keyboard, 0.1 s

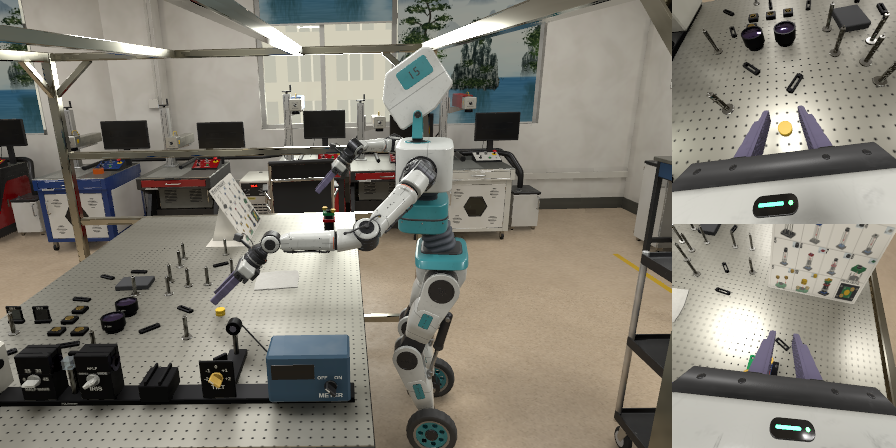R -92 505 2195, -67 74 -3, -4 0 100, 31. L -402 676 1435, -72 69 -3, -5 0 100, 52. Base. Camera 741, -1 29 96, 100 2 0

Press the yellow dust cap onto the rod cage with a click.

-
